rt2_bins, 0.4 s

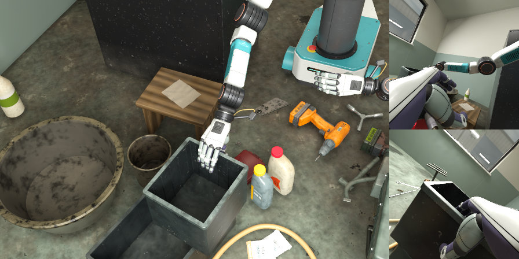R 882 -191 369, 33 0 -94, 94 -2 33, 77, tips 15 4 122, 21 104 119, 4 89 123, -12 91 120, -28 92 103. L 434 38 435, -29 -91 -30, -77 41 -49, 61, tips 15 -9 122, 21 -85 123, 4 -84 123, -12 -85 120, -28 -86 105. Camera 1650 192 1583, -55 -32 -77, -43 90 -7

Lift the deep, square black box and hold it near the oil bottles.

0 129 128 114 128 128 128 64 128 130 128 128 128 128 128 123 128 128 124 128 128 125 129 143 133 147 163 86 116 92 128 127 128 128 128 128 128 128 128 128 128 128 128 128 129
